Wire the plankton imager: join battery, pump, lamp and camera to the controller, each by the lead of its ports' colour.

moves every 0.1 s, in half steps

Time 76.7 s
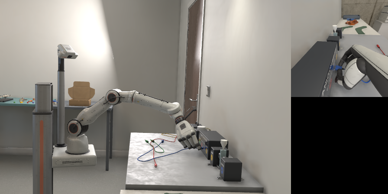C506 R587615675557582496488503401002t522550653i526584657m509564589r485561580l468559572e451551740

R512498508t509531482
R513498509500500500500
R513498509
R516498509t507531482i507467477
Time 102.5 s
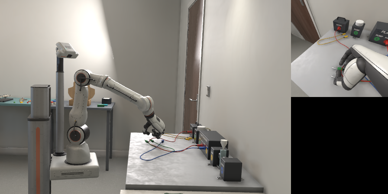C506 R514614737469585544595522523010t524544655i525590657m509561605r486557593l469556584e407519707

R499530523
R500532507
R503526492
R505516482
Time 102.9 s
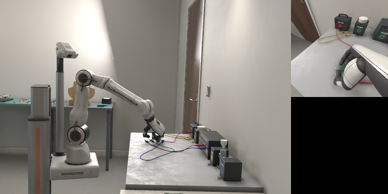C506 R514620740469584544595523523010t524544655i525590657m509561605r486557593l469556584e409520707

R507508478
R507502478
R507500483
R505498486
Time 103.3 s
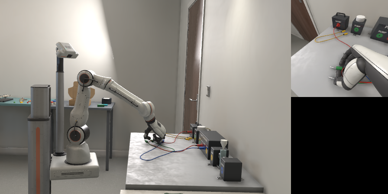C506 R516621735470584544595522522010t524544655i525590657m509561605r486557593l469556584e412520706

hold
hold
hold
hold
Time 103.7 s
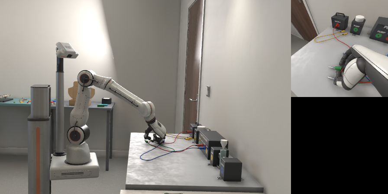C506 R516621735470585544595522522010t524544655i525590657m509561605r486557593l469556584e412520706

hold
R500500500
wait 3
R498502499
R498504499
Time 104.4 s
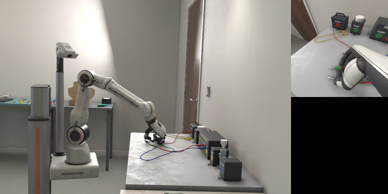C506 R517622735470585544595522522010t524544655i525590657m509561605r486557593l469556584e412520706

R498506499
R498508499
R498510499
R497510501
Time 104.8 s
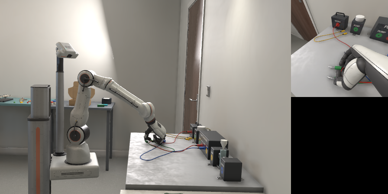C506 R517623735470585544595521523010t524544655i525589656m509561605r486557593l469556584e412520706

R498498499500500500500l501499501
Rr500500501
R498500499501500503500
hold
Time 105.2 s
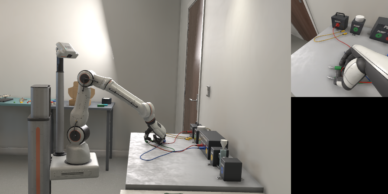C506 R517622735470585544595521523010t524544655i525589657m509562605r486557594l470555585e412520706

hold
Rr500500499
Rt500503500i500497500
R499502502499494502500t500505500i500495500
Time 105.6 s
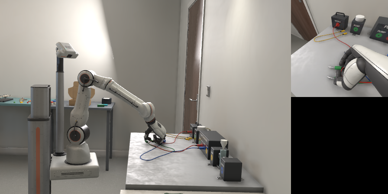C506 R517622735470585544595522523009t524545655i525589657m509562605r486557594l470555585e412520706

R499502502499488502500
R500502500502484501500t500503500i500495500
R500502500502484501500t500502500i500495500
R500504500502484501500t500502500
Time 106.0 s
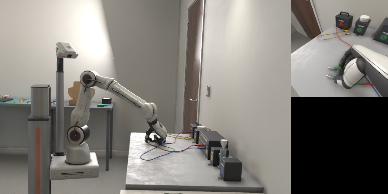C506 R517623734465585540592522532001t524550655i525583657m509561605r486557593l470555585e417521706

R499504502502486501500t500503500i500495500
Rt500499500i500499500
R497504501500496500500t501503498i501496498m500500499r500500499l500501499
Rt501508496i501492496m500500496r500500496l500501497
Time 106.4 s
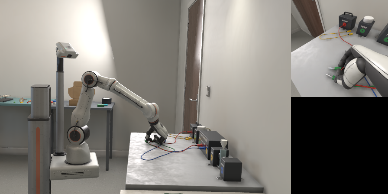C506 R517623734464585538590522538000t524550655i526581657m509561605r486557593l470555584e419521705

Rt501511495i502489495m500500495l501501496
Ri502490495m500500495r500500496l501501496
Rm500500495r500500496l501501496
Rt501511495i502490495m500500496r500500496l501501497
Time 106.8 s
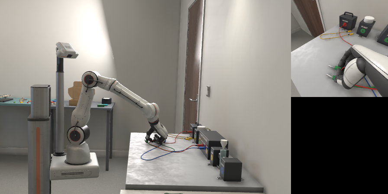C506 R517623734463585538590522538000t525551654i526580656m509562599r486557588l470556579e419521705

Rm500500496r500501496l500501497
Rm500500496r499501496l500501497
hold
Rm500500496r499501496l500501497
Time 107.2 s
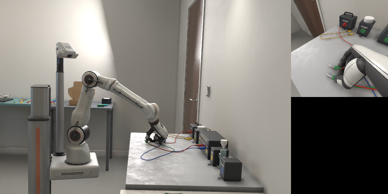C506 R517623734463585538590522538000t525551655i526579656m509562594r486558584l470558576e419521705

hold
Rm500501497l500501497
Rm500502498r500502498
hold
hold
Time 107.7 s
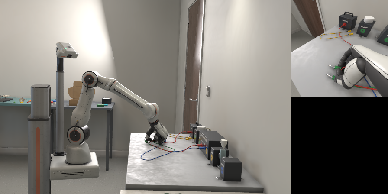C506 R517623734463585538590522538000t525551655i526579656m509564590r485561579l469559572e419521705

Rr499502499
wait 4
R494492508501502503500
R491482520501504503500
R489466534500508500500t500510496i501491496m500500499
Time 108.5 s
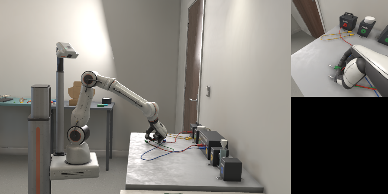C506 R515621738463584539590523537000t525551655i526580657m509564590r485561579l469559572e417521706

R492454540499514497500t500506497i500494497
R505452532499524497500t500506498i501495498
R518458520499532497500t500507497i501493497
R528464509499536497500t501508496i502492496
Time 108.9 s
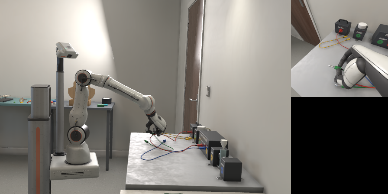C506 R518611744473585545596521518000t524551655i526580657m509564589r485561579l469559572e407519708

R530470501499536497500t501510496i502491496
R533474498499536497500t501511495i502490495
R534476497498538496500t501512495i502489494
R531478494498538496500
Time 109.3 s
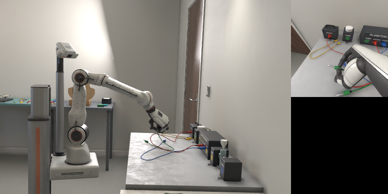C506 R526606744487586550598520491000t525551655i527580657m509564589r485561579l469559572e402519708

R530480491498536496500
R530486484498536496500
R528490480498536496500
R527494475498536496500
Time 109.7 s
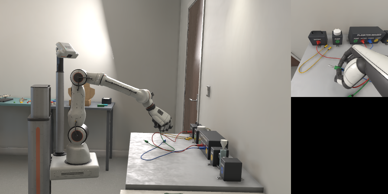C506 R533603740503586551592517465000t525551655i527580657m509564589r485561579l469559572e400519708

R526496472495538497500
R525502466495538497500
R525504464497536498500
R525508459497536498500
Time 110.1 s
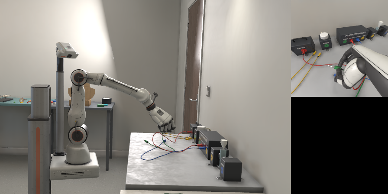C506 R540604733518587546579515441000t525551655i527580657m509564589r485561579l469559572e400519708

R527508460496538499500
R526506462496538499500
R524508461494538498500
R524508461494536498500
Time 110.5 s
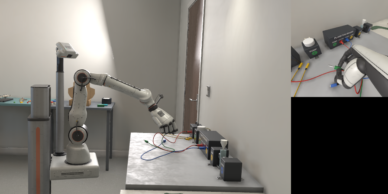C506 R546605724531587537560513421000t525551655i527580657m509564589r485561579l469559572e404519709

R525508459496536499500
R525508459496538499500
R525506459496538499500
R524506461496538499500
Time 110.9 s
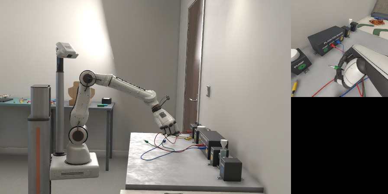C506 R553606715540588526536511407000t525551655i527580657m509564589r485561579l469559572e412520710

R526510462494538501500
R530512463494538501500
R538516463494536501500
R545522466497532501500
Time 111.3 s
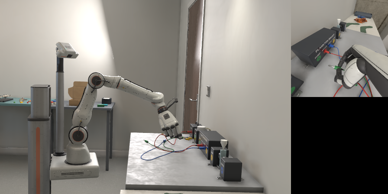C506 R561609707545589512510509401000t525551655i527580657m509564589r485561579l469559572e425523713

R550526473497526501500
R543526486497516501500
R532520495
R516510499
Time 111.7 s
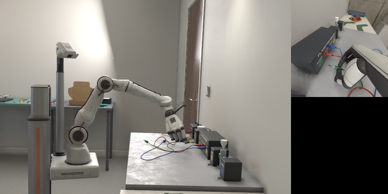C506 R569615704545589507500508400000t525551655i527580657m509564589r485561579l469559572e438528715

R504500498
Rt501510495i501490495
Rt500507497i500493497
R500498500t500506497i500494497
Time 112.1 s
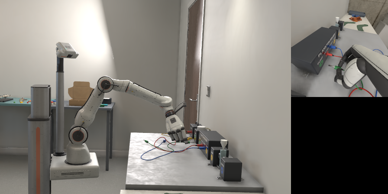C506 R570615704545589507500508400000t525551655i526580657m509564589r485561579l469559572e439528715

R509498501
R518500502498502499500
R523500501
R523500501
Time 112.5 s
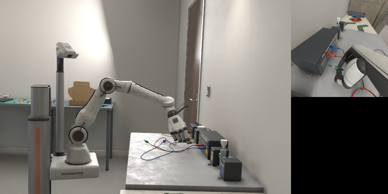C506 R574615704545589506499507400000t524551655i526580657m509564589r485561579l469559572e442530716

R519498501
R516496501
R513498499501502498500
R510498500
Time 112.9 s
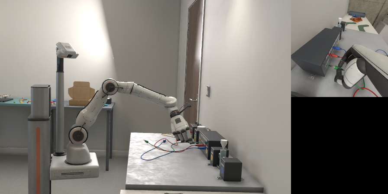C506 R578615704546589506498507400000t524551655i526580657m509564589r485561579l469559572e446532716

R510498500
R510498500
R507498500
R506498499
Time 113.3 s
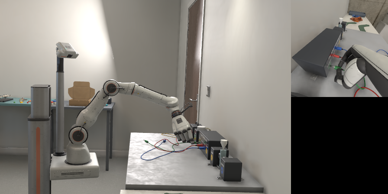C506 R580615704546589506498507400000t524551655i526580657m509564589r485561579l469559572e448534716

hold
R500498500
hold
hold
R501498498t500507497i501493496m500500501r500500501l500500501
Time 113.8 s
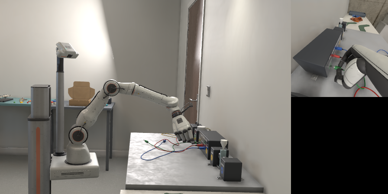C506 R580615704546589506498507400000t524551655i526580657m509564589r485561579l469559572e448534717

R503498499t501512494i503488493m500500502r500499502l501499502
R506498499t502517491i504484490r500500501l501500501
R507498500
R507498500t502519490i501482489m500500499r500501499
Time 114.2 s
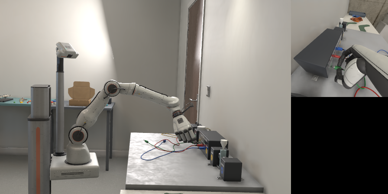C506 R581615704546589506498507400000t524552655i532580658m509564590r485561581l469559573e449535717

R508498503t503522488i498479486l500500499
R508498503t505525486i497476484r500501499
R508498503t508528484i499473482
R504500501i503473481r500500499
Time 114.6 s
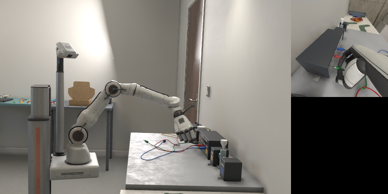C506 R583614704546589506498507400000t520552655i528580658m509564589r486561580l468559572e450536717

R504500501
R507498500t509525486i505475483m500501499r500500499l501501499
R507498500t509528484i506473481
R507500500t510531481i507470478l501500500
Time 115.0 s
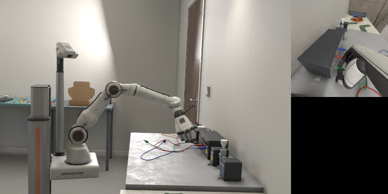C506 R584615705546589506498507400000t520552655i526580658m509564589r486561579l469560572e451536717

R507498500t511534479i508467475
R509498501
R512500501
R512500501
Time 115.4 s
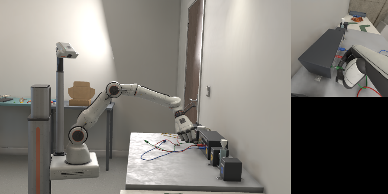C506 R585615705546589506498507400000t521553655i526580658m509565588r486561579l469559572e452537717

R514500500t509533479i508467475
R512498501
R512498501
R512500501
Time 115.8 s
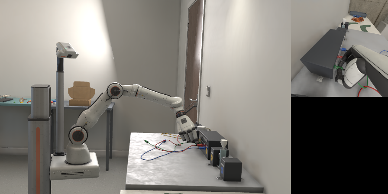C506 R587615705546589506498507400000t522553655i526580658m509565588r486561579l469559572e454538717

R509500501
R509500501
hold
R502500501
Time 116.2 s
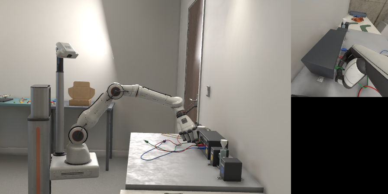C506 R587615705546589506498507400000t522553655i526580658m509565588r486561579l469559572e455539717

R499500502
R497500501
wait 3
R497500501t505526485i506474483
Rt501509496i502490495
R497502501501500498500t500499500i500501500
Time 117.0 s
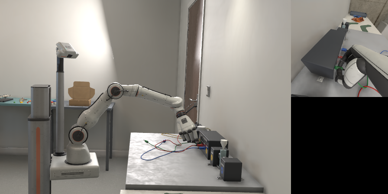C506 R587615705546589506499507400000t522553655i526580658m509565588r486561579l469559572e454538717

hold
R497502501t500498500i500502500
Rt500497500i500503500
Rt500494500i499507500m500499503r500499502l500499502
